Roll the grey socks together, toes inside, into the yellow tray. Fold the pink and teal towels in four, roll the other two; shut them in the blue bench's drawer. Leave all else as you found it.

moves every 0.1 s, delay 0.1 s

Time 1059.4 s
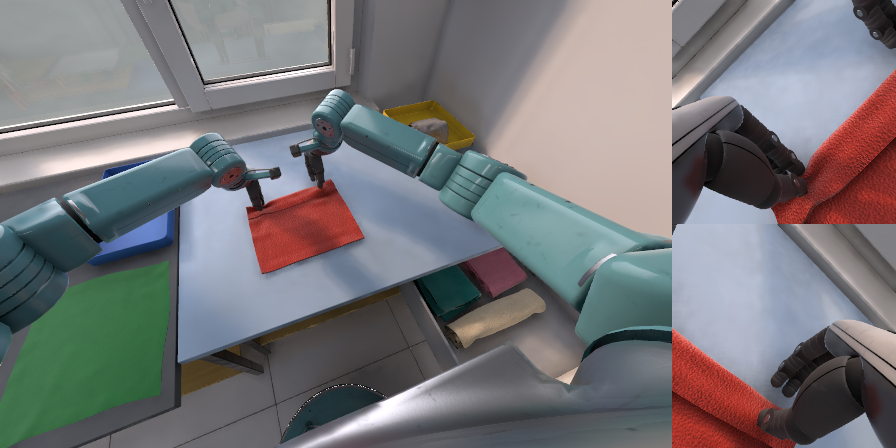C554 R486614369503598481461519590024t515527624i521567625m504567625e554566316 L449617351509599489530487406000t516464625i522451625m505451625e412554272 E480554

R500507500505500502500
R500503501
hold
hold
hold
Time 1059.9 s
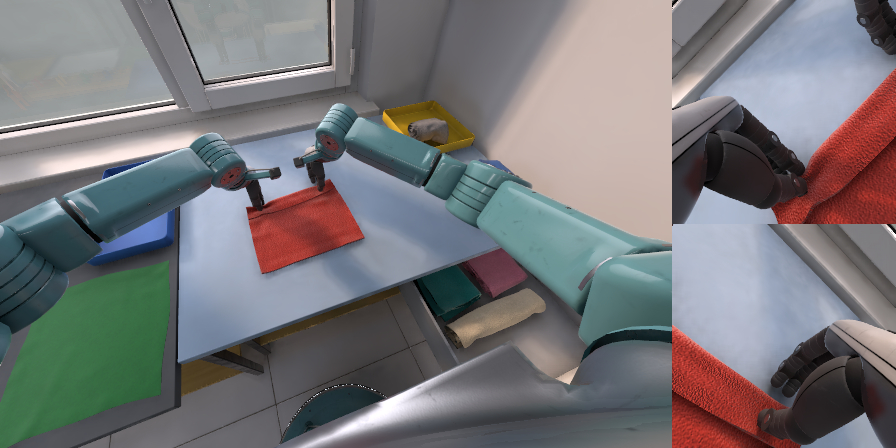C554 R486617369500599487460512591024t515527624i521567625m504567625e557569314 L449617351509599489530487406000t516464625i522451625m505451625e412554272 E480554

R500500499t500505500i500495500m500495500
R500500498
R501500498t500505500i500494500m500495500
R501501498t500505500i500494500m500495500
Rt500505500i500494500m500495500
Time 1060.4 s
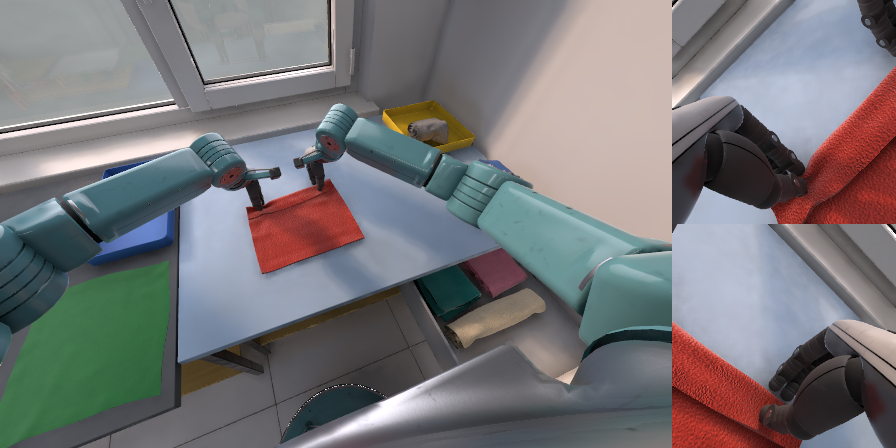C554 R486617368500599487460512591014t515532625i521561626m504561625e558570314 L449617351509599489530487406000t516464625i522451625m505451625e412554272 E480554

R500500498t500505500i500494500m500495500
R501500498t500505500i500494500m500495500
R501501498t500506500i500493500m500495500
R501501498t500506500i500493499m500495500
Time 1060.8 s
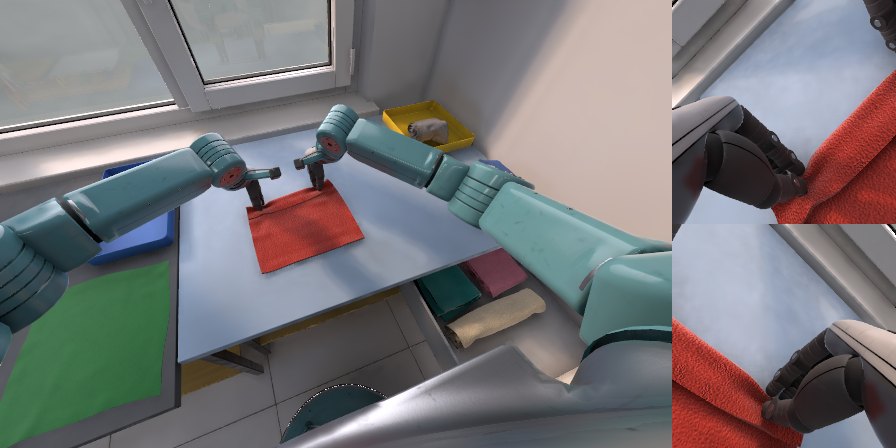C554 R486616367500599487460512591004t515536625i521555626m504555626e558570314 L449617351509599489530487406000t516464625i522451625m505451625e412554272 E480554

Rt500508499i500492498m500494499
R501501498t500506499i500495498m500494499
Rm500496499
Rt501512496i499492497m500497498
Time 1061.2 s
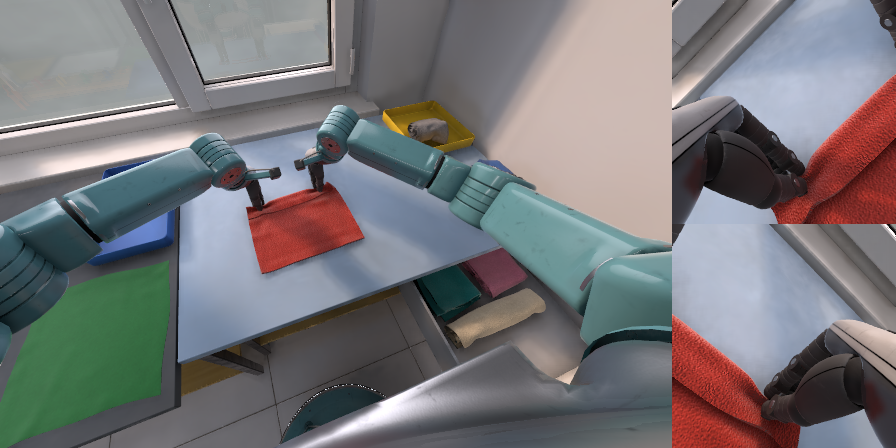C554 R486616367500599487460512591000t515537626i522552626m504552626e559570314 L449617351509599489530487406000t516464625i522451625m505451625e412554272 E480554

Rt501518494i498489496m500496497
Rt502522492i498487495m500495497
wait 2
R501499499504500502500 L500499499504500502500
R501497498507500503500 L500497498508500503500
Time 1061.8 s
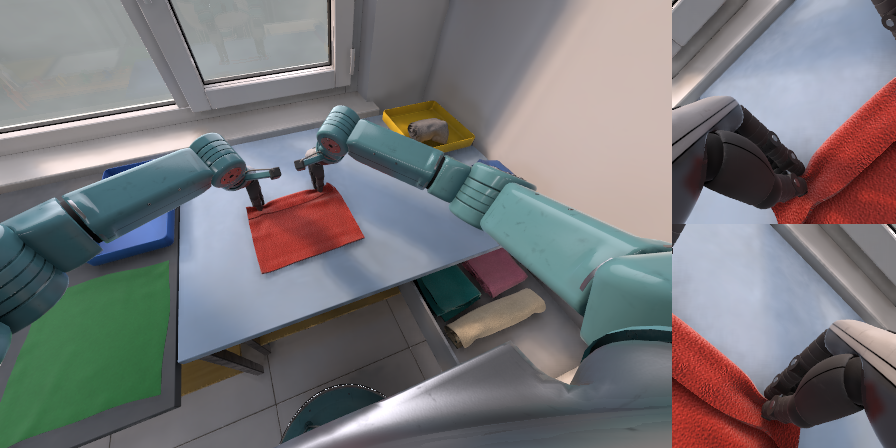C554 R486616367500599488460511591000t515537626i521551626m504550625e559570314 L449617351508599490530488405000t516464625i522451625m505451625e412554272 E480554

R502495497512500505500 L500495497512500504500
R502493495515500507500 L501493495515500505500
R502492494516500508500e524508491 L502492493517500505500
R503492493516500507500 L503492493517500505500
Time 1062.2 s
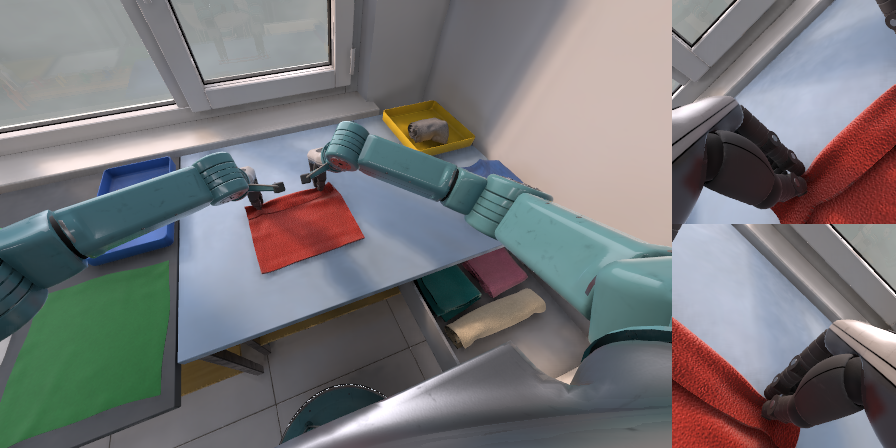C554 R487614366492600506460491591000t515537626i521551626m504551625e566574311 L449614350502600509530508405000t515464625i522450625m505451625e407555269 E480554

R503494491517500507500 L503495491517500505500
R504497489517500507500 L504497489517500506500
R505498488516500507500 L505498488517500506500e495511492
R505498487516500507500 L504498488517500505500e497511493
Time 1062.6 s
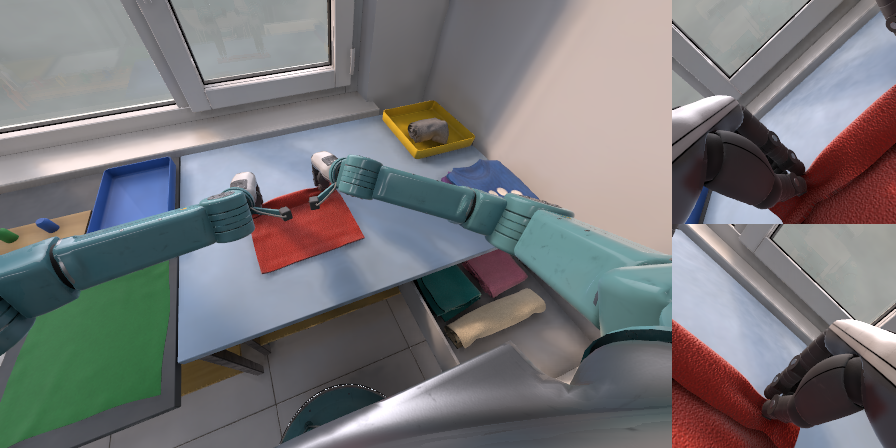C554 R488611363482594530463466586000t515537626i521552626m504551626e575578306 L450612346494594534529534410000t515464625i522450626m505451625e403559264 E480554

R505500486517500507500 L505500486517500505500e498514492
R505501485517500508500 L506501484517500506500e501517492
R506503484515500507500 L506503483516500505500e503517492
R507504483514500506500 L506504483515500505500e504517493
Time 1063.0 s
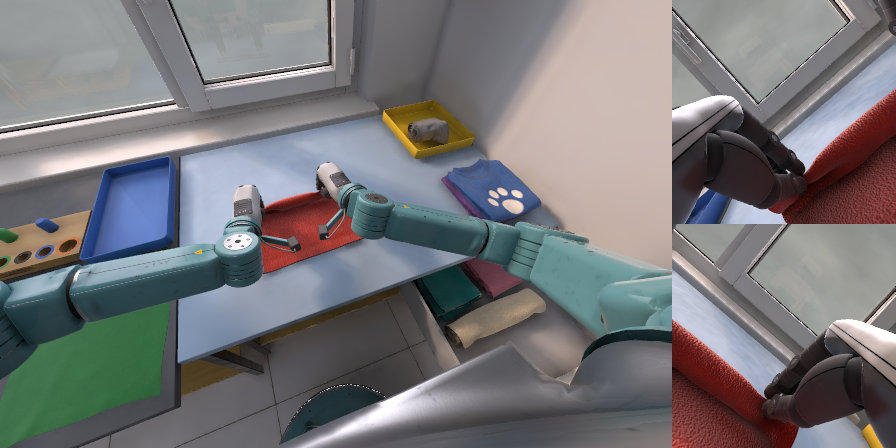C554 R490610357472582551468443575000t515538626i521552626m504551626e582585297 L452611341487582556525557422000t515463625i522450626m505450625e402565261 E480554

R507506482512500505500 L507506483512500504500e504516494
R507508483509500504500 L507508483509500503500e505514494
R504509488505500502500 L505508488506500502500
R502509493 L503508493
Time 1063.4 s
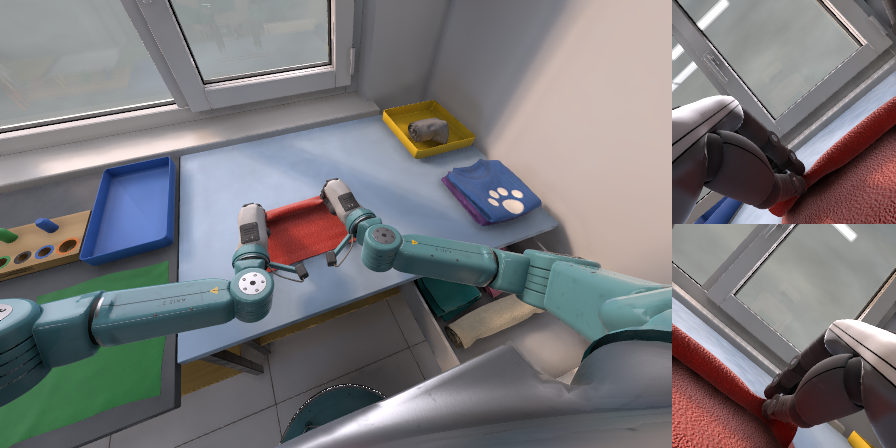C554 R493613350467571562472430565000t515538626i521552626m504551626e586591288 L454613334484571568522570432000t515463625i522450626m505450625e404571258 E480554

R501506497 L501506497
hold
hold
hold
R500499502494500498500t502520493 L500499501493500498500t502483494
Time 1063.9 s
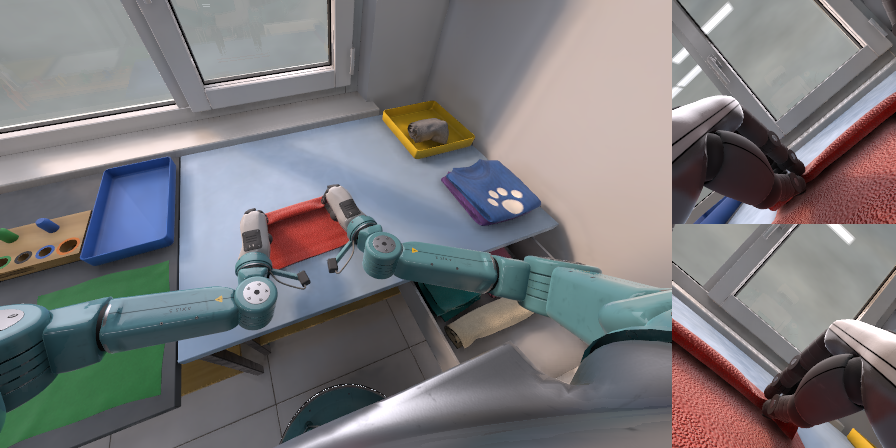C554 R493615349467571563472429565000t515538626i521552626m504551626e587592285 L455615333483570569521571433000t515463625i522450626m505450625e405573258 E480554

R500497502488500495500t501513495i499493497m501500498 L499497502487500496500t501489497i498505498m500500499
R500497501485500493500t501500498i500507500m500509499 L499497502484500495500t500501499i499491501m499490500
R499498500485500493500t501491499i500512500m500515500 L500498500484500495500t500509500i500485501m500485501e494486505
R500499500485500493500t501488500i500515500m500514501 L500498500484500495500t501510500i500484501m500487500
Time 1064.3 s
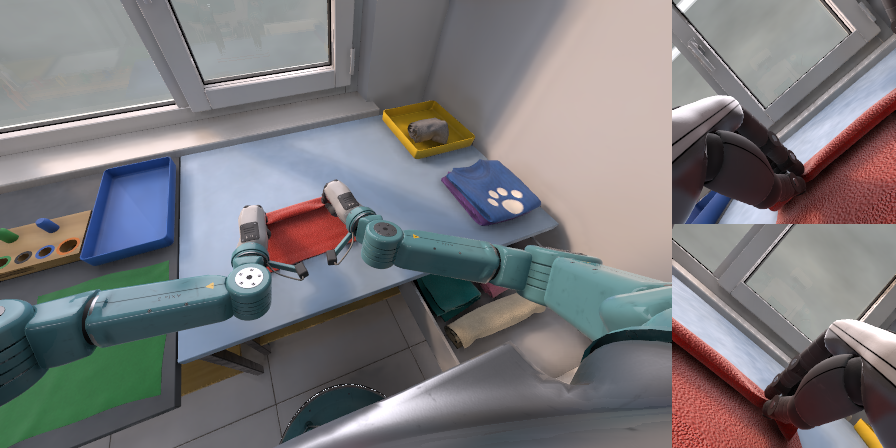C554 R493614349472580552468441574000t514538625i521553626m504553624e587589290 L455615333487581557524559423000t514463625i521449626m504448625e403570258 E480554

R500499499484500493500t500489500i500511499e494487519 L501499500484500495500i499489499m500491500
R500500499484500493500t500495500i500505499m500502500 L500500500484500495500i499495499m500496500
R500501500485500493500t500499500 L500501500484500495500t500501500i500499499
R499502501485500494500 L500501501484500495500
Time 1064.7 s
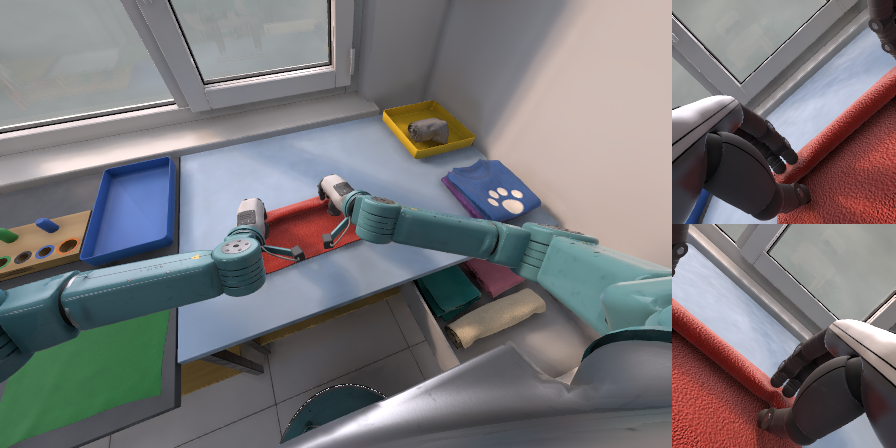C554 R493614348480592533463462585025t515527624i521567625m504567625e584584297 L455615332493593537528538412024t515473625i521434626m504434625e401565260 E480554

R499502501484500494500i500499500 L500502501484500495500e500488506
R499502502484500493500 L500502502484500495500
R499501502486500493500 L499501502485500495500
R500500501491500496500 L500501501491500497500
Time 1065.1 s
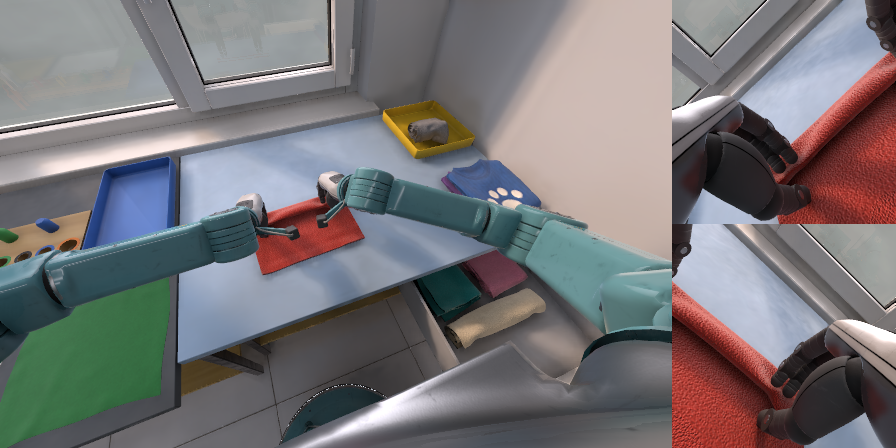C554 R493615348490599511461486591025t515527625i521566625m504566625e579580303 L455616332500599515530514406024t515473625i521434626m504433626e401561263 E480554

R500500500 L500500500497500499500m500501500
hold
hold
hold
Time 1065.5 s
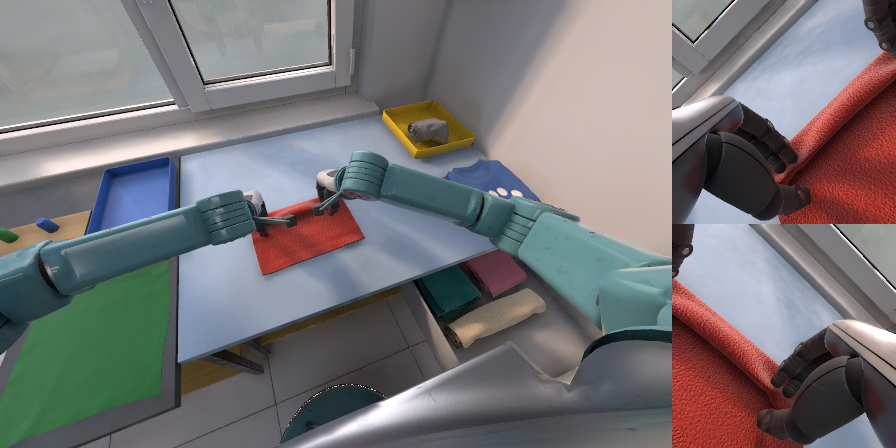C554 R493615348493600503460494592024t515527625i521566625m504566625e577579305 L456616332503600507530506405024t515473625i521434626m504434626e401560263 E480554

hold
R500497501498500499500 Lm499500500
R500494502495500498500i500500501 Lm499500499
R499490504493500497500 Li500499499
R497487506491500496500
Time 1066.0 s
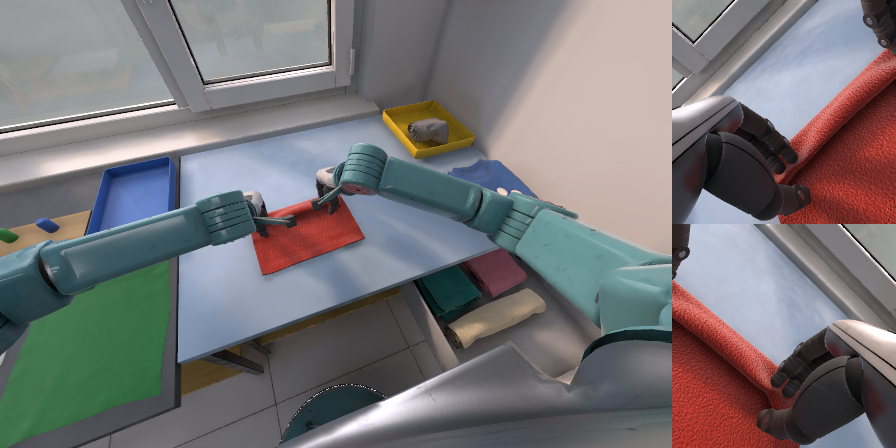C554 R493614348494600500460498592024t515527625i521566625m504566625e576578306 L455616332503600507530506405024t515473625i521434626m504434625e401560263 E480554

R496489511490500495500i500500499
R494493514490500496500 Lm501500500
R494497515491500497500 Li500500501
R494500515492500497500
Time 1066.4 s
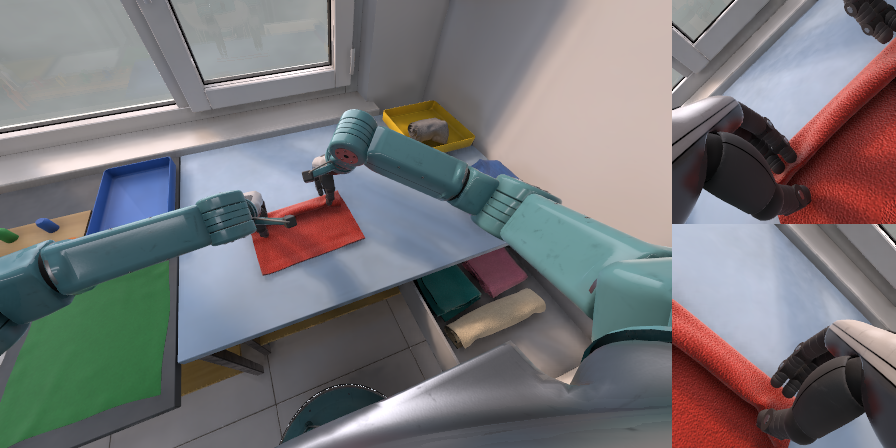C554 R492610352501599484461515591024t515527625i521566625m504566625e569574311 L455616332503600507530506405025t515473625i521433625m504434625e401560263 E480554

R494504515494500497500 Lm500500501
R495507514496500498500 L500501500
R497511508501500500500e497499501
R500513503507500502500
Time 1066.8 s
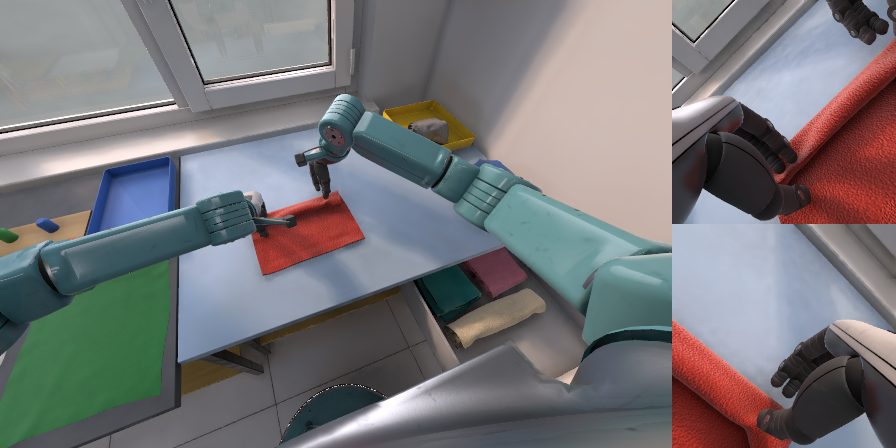C554 R490612358504597476461523589024t515527625i521566625m504566625e561571313 L455616332503600507530506405024t515473625i521434625m504434625e402560263 E480554

R501512499509500503500
R501509498507500503500
R500505498504500502500
Li499500500
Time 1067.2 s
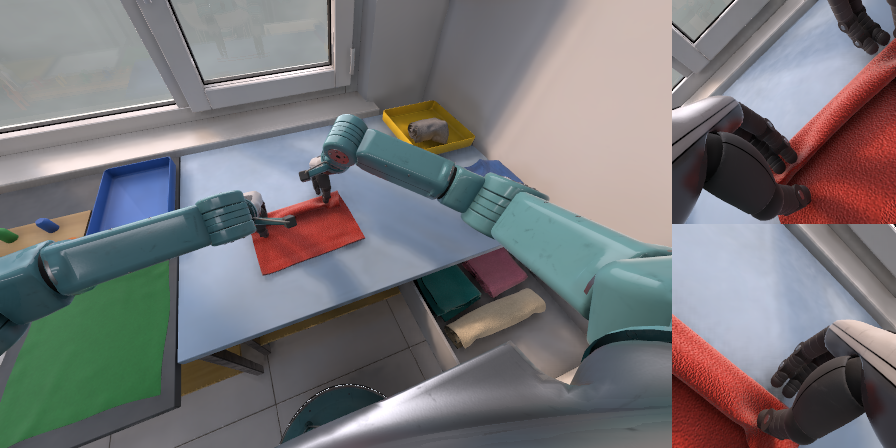C554 R490616358501599487460513591024t515527625i521566625m504566625e565573312 L455616332503600507530506405024t515473625i521434625m504434625e401560263 E480554

hold
Rt500501500
hold
Rt500506500i500496500m500495500
R500501499 Li501500500
R501501499i500496500m500495500
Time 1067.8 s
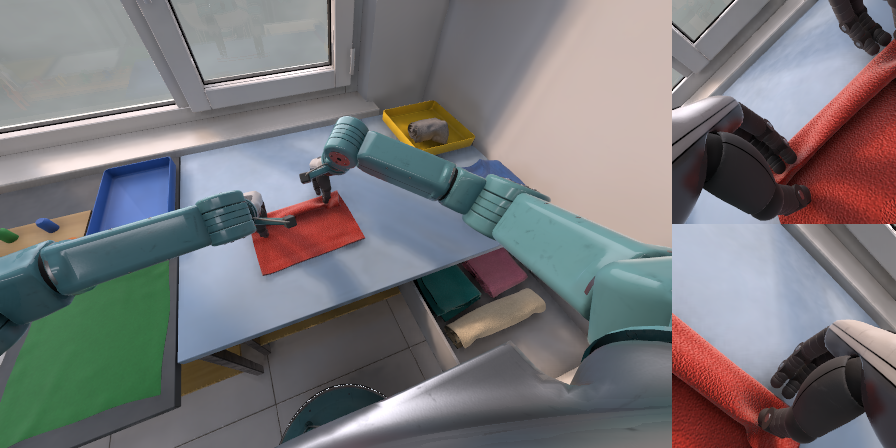C554 R490616358501599487460512591020t515529625i521564625m504564625e565574311 L455616332503600507530506405024t515473625i520434625m504434625e401560263 E480554

R501501499t500506500i500496500m500495500
R501501499i500496500m500495500
R501502499t500506499i500496500m500495500
R501502498t500507499i500496500m500495500
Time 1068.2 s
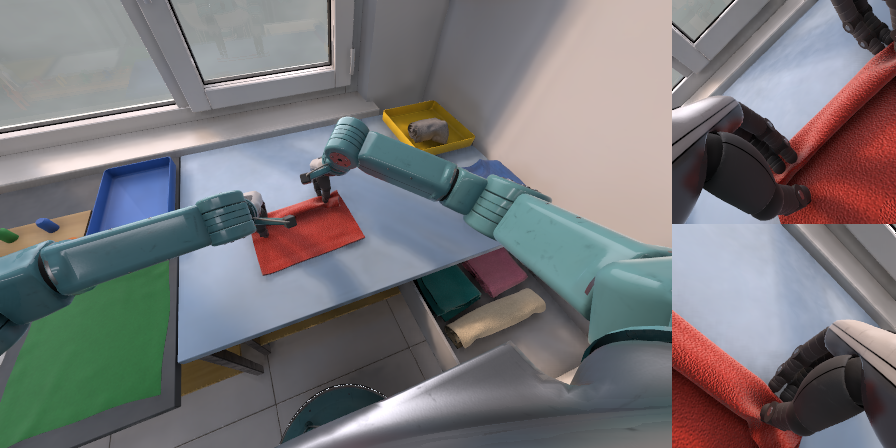C554 R490616357500599487460512591011t515533625i521560625m504558625e566574311 L455616332503600507530506405024t515473625i521434625m504434625e401560263 E480554

Rt500507499i500496500m500494499
R501502498i500495500m500494499
Rt500506500i500495500m500494500
R501502498t500501500i500494500m500494500
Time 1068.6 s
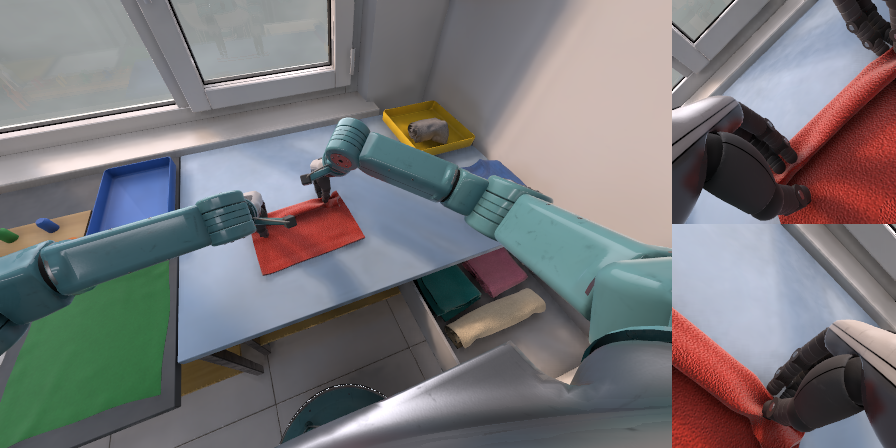C554 R490616357500599487460512591003t515537625i521556626m504554626e566574311 L455616332503600507530506405024t515473625i521434625m504434625e401560263 E480554

R501502498i500493499m500493499
Ri500492498
Rt501510498i499495499m501496498
Rt501517495i499493497m501495497
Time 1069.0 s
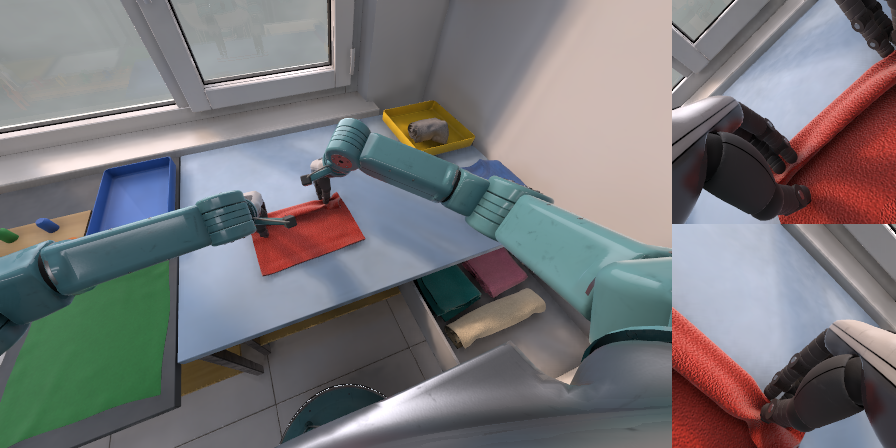C554 R490616356500599487460512591002t515534626i522551626m503550627e567574311 L455616332503600507530506405024t515473625i521434625m504434625e401560263 E480554

Rt502522493i499490496m501493496
Rt502523493i499490496m501492496 Lm499500500
Ri499490496
Rm501491496
Rt502523492
Rt502524492 L499500500499500499500
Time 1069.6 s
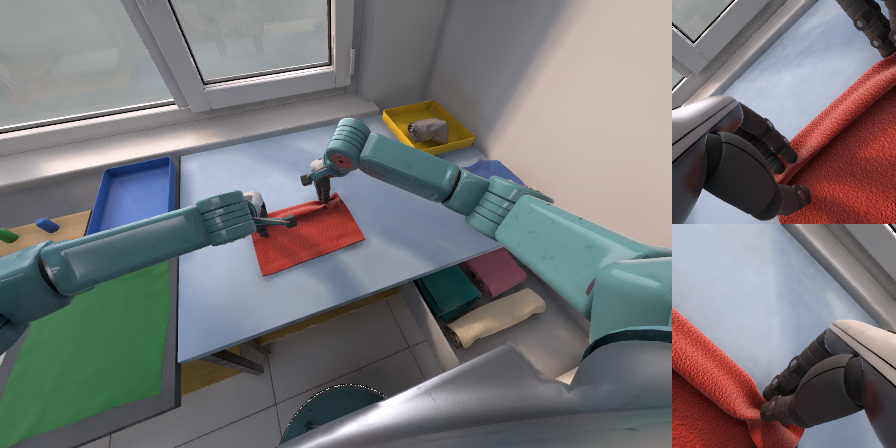C554 R490616356500599487460512591000t515535626i522549625m504551627e567574311 L455616332503600507530506405024t515473625i521434625m503434625e401560263 E480554

L499497501497500499500m501499500
L499494502495500499500i499500500
L499490504493500498500
L498487507491500497500
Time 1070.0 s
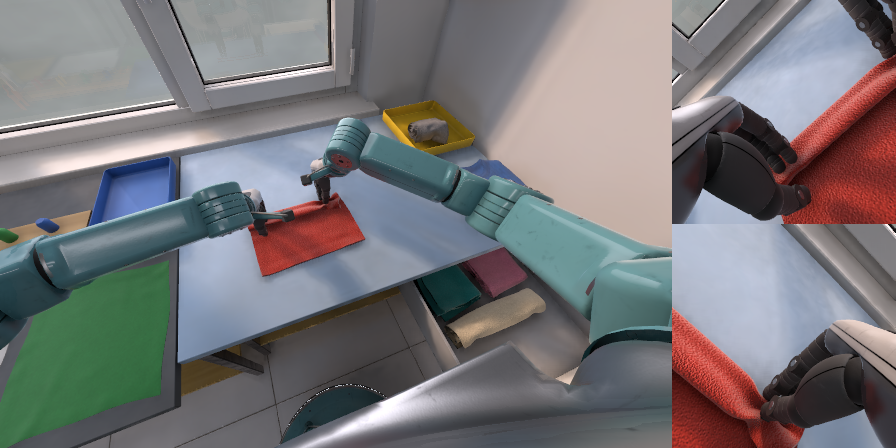C554 R490616356500599487460512591000t515535626i522549625m504550627e567574311 L455614332504600502530500405025t515473625i521434625m504433625e401559264 E480554

L497490511490500497500i501500500m500501500
L496494514490500497500i501500500
L495497516491500497500
L495499516492500497500
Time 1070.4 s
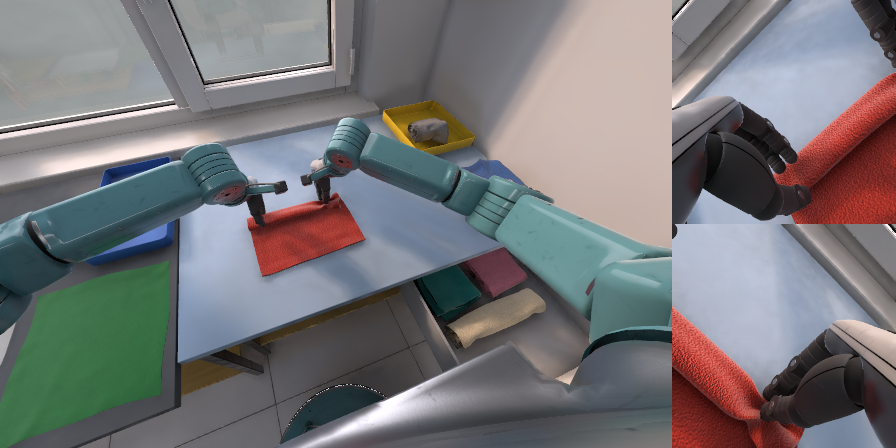C554 R490616356500599487460512591000t515535626i522549625m504550627e567574311 L454610336509599487530485406024t515473625i521434625m504434625e404555267 E480554

L494504515493500497500e511495508
L495507513495500498500
L497511508501500501500
L499514502507500502500
